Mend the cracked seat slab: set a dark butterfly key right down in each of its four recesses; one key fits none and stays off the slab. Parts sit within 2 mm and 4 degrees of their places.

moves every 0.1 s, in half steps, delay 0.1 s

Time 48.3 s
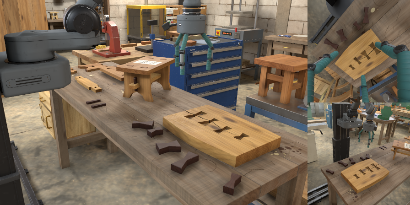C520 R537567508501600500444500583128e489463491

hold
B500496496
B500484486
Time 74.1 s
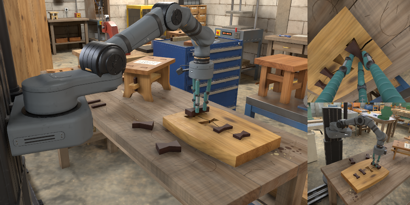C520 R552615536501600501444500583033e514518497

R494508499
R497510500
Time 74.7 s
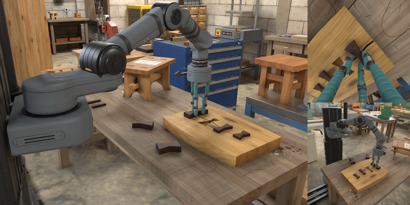C520 R551618536502600501445500584033e514518497

R500512500
R500512500
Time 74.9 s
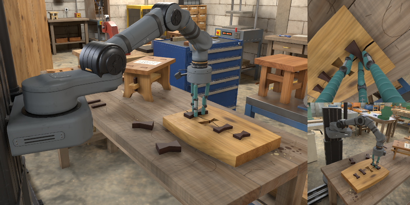C520 R551620536502600501445500584033e514518497

R500508500
R500506500500500500500
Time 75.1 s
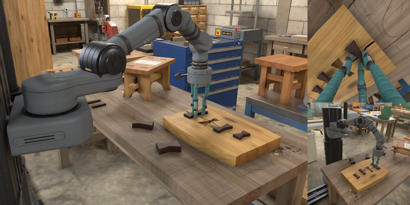C520 R551620536501600501445500584033e514519497

hold
hold
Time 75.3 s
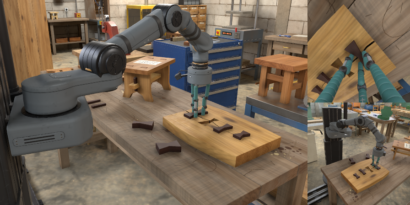C520 R551620536501600501445500584033e514519497

R500504500499500498512
R500502500
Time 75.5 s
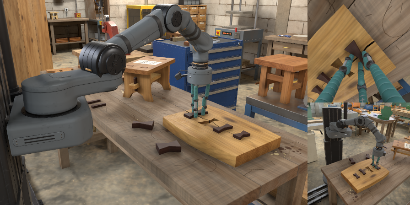C520 R551620536501600501445500584033e514519497

hold
hold
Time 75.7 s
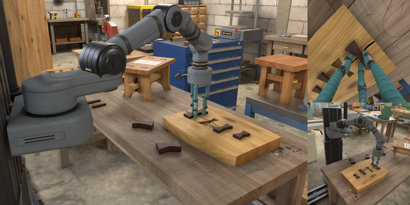C520 R551621536501600501445500584041e514519498

hold
hold
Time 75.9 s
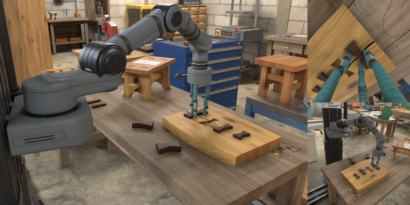C520 R551621536501600501445500584045e514519498

R498486501500500500506
R493472500500502500511
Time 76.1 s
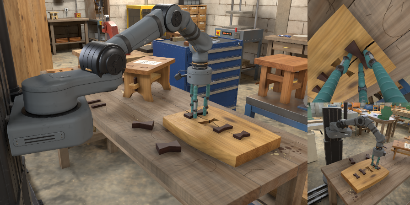C520 R551620536501600501445500584045e514519498

R468466494500510500500
R440470489500520500500
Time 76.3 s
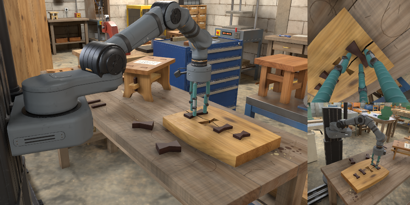C520 R550617536502600501447500585055e513517497

R409482488500532500500
R387494484498538501500
